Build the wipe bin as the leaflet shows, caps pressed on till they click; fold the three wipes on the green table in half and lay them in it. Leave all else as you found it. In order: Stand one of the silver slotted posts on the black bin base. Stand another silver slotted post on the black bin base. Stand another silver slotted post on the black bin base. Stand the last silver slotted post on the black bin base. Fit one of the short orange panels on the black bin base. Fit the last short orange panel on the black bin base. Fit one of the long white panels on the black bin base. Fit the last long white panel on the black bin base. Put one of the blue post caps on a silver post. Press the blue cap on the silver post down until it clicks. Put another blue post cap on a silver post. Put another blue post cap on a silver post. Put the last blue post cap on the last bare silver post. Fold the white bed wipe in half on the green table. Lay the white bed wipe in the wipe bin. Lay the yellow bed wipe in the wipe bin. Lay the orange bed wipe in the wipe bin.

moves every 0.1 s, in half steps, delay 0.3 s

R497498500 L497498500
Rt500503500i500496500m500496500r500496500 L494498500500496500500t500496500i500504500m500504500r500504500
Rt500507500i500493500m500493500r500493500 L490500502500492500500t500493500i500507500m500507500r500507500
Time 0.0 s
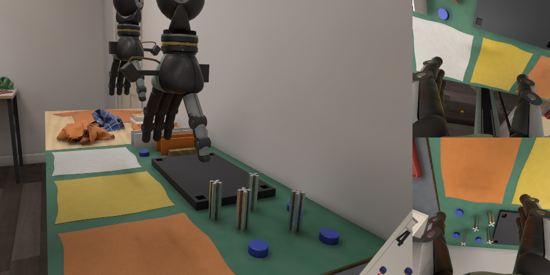C513 R490535384500600499440500580126t500425645i523574647m500574647r477574647e474442315 L449523472499600500560501420126t500576645i523426647m500426647r477426647e375433474

R494500500500502500500t500510500i500490500m500490500r500490500 L482502505500482500500t500490500i500510500m500510500r500510500
R490500502500504500500t500510500i500490500m500490500r500490500 L471504509500472500500t500489500i500510500m500510500r500510500
R489500501500506500500t500509499i500490499m500490499r500490499 L467504510500466500500t500491500i500511500m500511500r500511500
R490500502t500507499i500490499m500490499r500490499 L467504510499464499500t500492500i500511500m500511500r500511500
R492500500501504499500t500506500i500490500m500490500r500490500 L465504509499462499500t500494500i500511500m500511500r500511500
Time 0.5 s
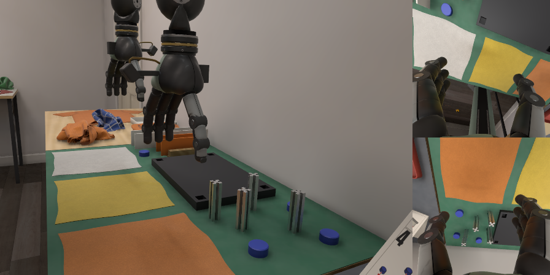C513 R489535384499600499441500581114t500433646i523564647m500564647r477564647e474442315 L446524473499600500568501426115t500567645i523435647m500435647r477435647e373434475

R492500500501506499500t500506500i500489500m500489500r500489500 L465504509500462500500t500494500i500511500m500511500r500511500
R492500500500506500500t500508500i500489500m500489500r500489500 L467504510500464500500t500493500i500511500m500511500r500511500
R490500499500504500500t500509500i500488500m500488500r500488500 L467504510500464500500t500492499i500511500m500511500r500511500e478502515
R489500501500504500500t500509500i500488500m500488500r500488500 L468504509500464500500t500491499i500511500m500511500r500511500e476492508
R492500500500506500500t500509500i500489500m500489500r500489500 L465504509500464500500t500491500i500512500m500512500r500512500e476494508
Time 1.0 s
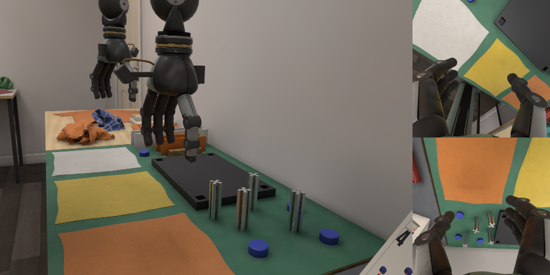C513 R488535384500600500445500584088t500442645i523549647m500549647r477549647e474443314 L438525476500600500589500454088t500557646i523452647m500452647r477452647e366436482

R492502500t500510500i500495500m500495500r500495500 L465504509500464500500t500490500i500512500m500512500r500512500
R492502500500504500500t500510500i500496500m500496500r500496500 L467504510500464500500t500490500i500512500m500512500r500512500
R490500502500506500500t500510500 L468504509500464500500t500490500i500505500m500505500r500505500
R492500500t500510499 L468504509500464500500t500490500i500505500m500505500r500505500
R492500500500504500500i500494499m500494499r500494499 L468504509500464500500t500489500
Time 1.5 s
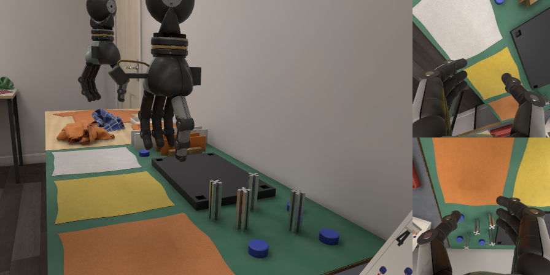C513 R486536384500600500448500586062t500455645i523535647m500535647r477535647e474443314 L429527478500600500599500487059t500545645i523469647m500469647r477469647e357435487

R492502500500506500500t500501500i500499500m500499500r500499500 L466504507500464500500t500488500
R490502499t500502500 L466504507500464500500t500495499i500504499m500504499r500504499e475502510
R490500499500504500500 L466506507500462500500t500486496i500509498m500509498r500509498e476492503
R492500500500506500500 L466504507500462500500t500498500i500500499m500500499r500500499e476492503
R492500500500506500500i500501500m500501500r500501500 L469504507500464500500t500495499i500501500m500501500r500501500e476502508
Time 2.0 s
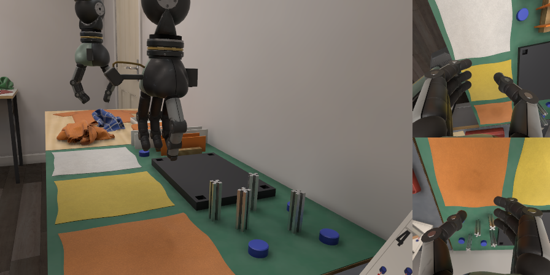C513 R484537385500600499453500588049t500464645i523531646m500531646r477531646e475443315 L421528481500600500598500521038t500531645i523475647m500475647r477475647e350438491

R492500500501504499500 L469504507499466499500t500502501i500496501m500496501r500496501
R492500500501504499500 L466506507499464501500t500501501r500497501
R492500500500504500500 L468504509500464500500
R493502499500506500500 L469504507500464500500
R493502499500506500500 L468504506500464500500i500499500m500499500
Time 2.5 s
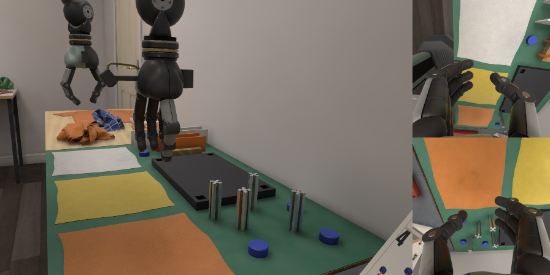C513 R482537385500600500457500590049t500466645i523532647m500532647r477532647e475444315 L412530483501600500585499553030t500525644i523477646m500477646r477477646e341438494

R492500500500504500500 L468506506500464500500
R492500500500504500500 L468506506500464500500
R490500499500504500500 L468506506499464501500e478508507
R490502499500504500500 L469506504499464501500e476506505
R493502499500506500500 L469506504500462500500
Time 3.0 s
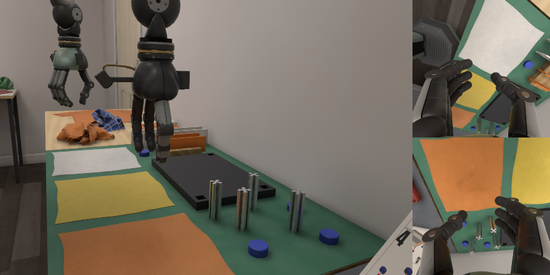C513 R480538385500600500461500592049t500466645i523532647m500532647r477532647e475444315 L404532485501600500562499579033t500526645i523476647m500476647r477476647e333442497

R493500499500506500500 L469504504500464500500
R492500500500504500500 L468504506500464500500
R492502500500504500500 L469506504500464500500
R492502500500504500500 L469506504500464500500e477504501
R493500499501506499500 L469506504500464500500e476494497
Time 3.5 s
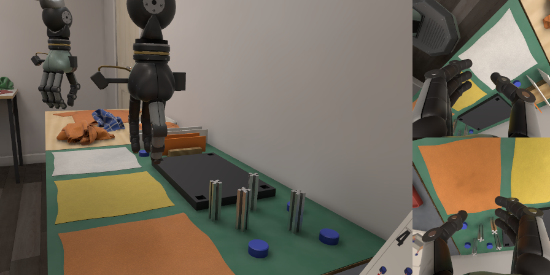C513 R478538385500600499465501594049t500466645i523532647m500532647r477532647e475444315 L396534487500600500531500595033t500526645i523476647m500476647r477476647e325445499

R493500499 L469506504500464500500e476496497
R491502498500504500500 L469506504500464500500
R490502499500504500500 L469506504500464500500
R492502500500506500500 L469506504500464500500
R493500499500506500500 L469506504500462500500
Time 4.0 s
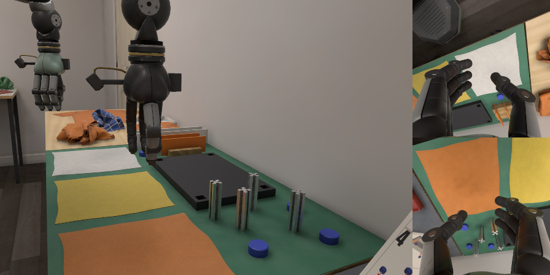C513 R476539386501600500469500595049t500466645i523532647m500532647r477532647e475445316 L388536489501600500497500600033t500526645i523476647m500476647r477476647e317446499

R493500499500504500500 L469504504500464500500
R493500499500504500500 L470504503499464501500
R493502499500504500500 L470506503499464501500
R493502499500506500500 L469506504500464500500e476512497
R493500499 L475504504500470500500
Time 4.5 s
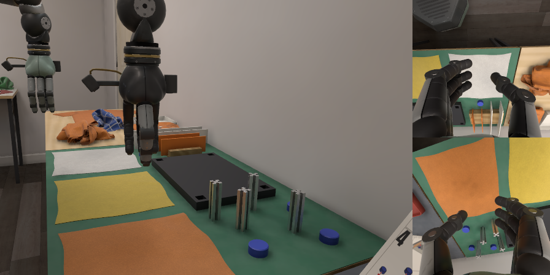C513 R475540386500600500474501596049t500466645i523532647m500532647r477532647e476445316 L380537490501600500464500593033t500526645i523476647m500476647r477476647e309451500

L483502501500480500500
R496498499 L490500499500490500500
R499500499501502501500
hold
R500500497500500500500
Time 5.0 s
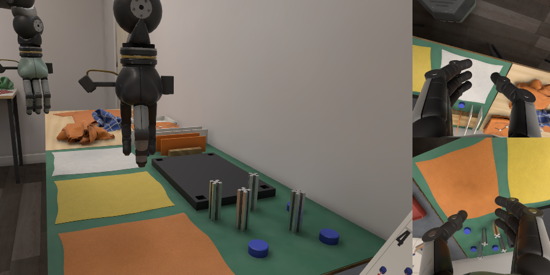C513 R473540386500600499477501597049t500466645i523532647m500532647r477532647e476445317 L373539491500600500440501580033t500526645i523476647m500476647r477476647e302455499

hold
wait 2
R498496496 L498498496
hold
R497498497
hold
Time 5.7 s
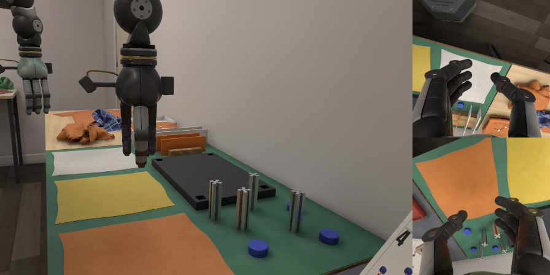C513 R473540386500600500477500597049t500466645i523532647m500532647r477532647e476446316 L373539491500600500440501580033t500526645i523476647m500476647r477476647e302455499

L499498499
hold
B505502498
B514504495
B524507492
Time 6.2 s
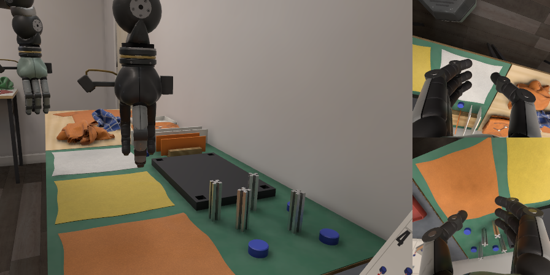C513 R473540386500600500477500597049t500466645i523532647m500532647r477532647e476445316 L373539491500600500440501580033t500526645i523476647m500476647r477476647e302455499

B532510489
B539512486
B545514483
B551515482
B554516481
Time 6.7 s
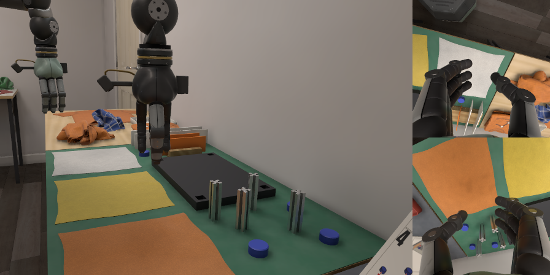C513 R481540392500600500480500598049t500466645i523532647m500532647r477532647e481446321 L384539500500600500442501582033t500526645i523476647m500476647r477476647e311455508

B556517480
B558518479
B557517479
B554516480
R498498496 B551515482
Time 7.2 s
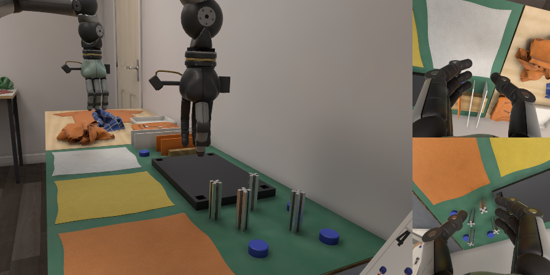C513 R500540406500600500487500599049t500466645i523532647m500532647r477532647e495446335 L412539521500600500448501586033t500526645i523476647m500476647r477476647e338455533

B545514484
B539512486
B530509489
B522507492
B513504495
